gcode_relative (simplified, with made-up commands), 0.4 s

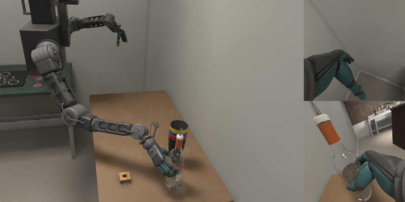R 648 -684 130, 81 -11 -57, -13 -99 0, 64, tips 16 10 125, 21 90 128, 4 88 125, -13 86 122. L 439 451 335, 13 -4 -99, -55 -84 -4, 96, tips 15 12 123, 21 -106 124, 4 -106 125, -13 -107 122. Base. Camera 387 -1527 956, 14 86 -50, 99 -13 6

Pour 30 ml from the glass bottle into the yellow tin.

T1 G91 G1 X-0.2 Y-1.1 Z4.5 A-1.0 B0.5 C0.3 S49.0
T1 M100 (ring) 0.8 1.7 -0.9
